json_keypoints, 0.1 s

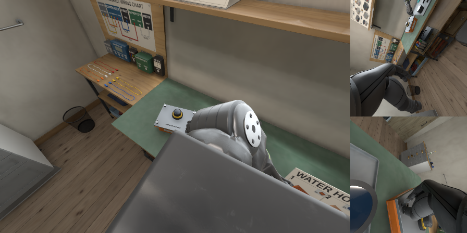R 200 -423 905, 31 -31 -90, 76 65 4, 2, tips 13 30 104, 13 52 105, 5 38 53, -9 36 47, -18 35 43. L 496 402 1091, 42 3 -91, -9 100 0, 56, tips 13 -5 105, 20 -74 106, 5 -74 106, -8 -34 55, -18 -33 50. Base. Head -60 53. Camera 88 -62 1534, 30 -52 -80, -87 -50 0
{"right": {"points": [162.4, -386.2, 1013.3, 191.2, -430.4, 905.0, 208.0, -416.2, 905.8], "thumb": [12.5, 30.2, 103.5], "index": [13.0, 51.9, 105.1], "middle": [5.5, 37.7, 52.7], "ring": [-8.8, 36.0, 47.0], "little": [-18.3, 35.5, 42.6]}, "left": {"points": [444.8, 398.3, 1199.7, 492.4, 440.1, 1090.9, 499.0, 364.3, 1091.3], "thumb": [12.8, -5.1, 104.6], "index": [20.1, -73.7, 105.8], "middle": [5.3, -73.9, 105.6], "ring": [-8.5, -33.7, 55.4], "little": [-18.2, -32.7, 50.4]}, "base": [0.0, 0.0, 0.000], "head": [-1.046, 0.930]}

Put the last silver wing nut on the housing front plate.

{"right": {"points": [172.7, -397.5, 1022.3, 192.1, -430.7, 908.2, 207.4, -417.9, 908.8], "thumb": [12.5, 30.7, 103.1], "index": [13.0, 51.0, 104.6], "ring": [-8.5, 35.7, 47.2], "little": [-17.8, 34.7, 43.2]}, "left": {"points": [445.2, 398.3, 1199.6, 492.7, 440.2, 1090.8, 499.3, 364.1, 1091.1], "thumb": [12.8, -5.4, 104.6], "index": [20.1, -73.9, 105.8], "middle": [5.4, -74.1, 105.6], "ring": [-8.5, -33.7, 55.1], "little": [-18.1, -32.7, 50.4]}, "base": [0.1, 0.0, 0.000]}
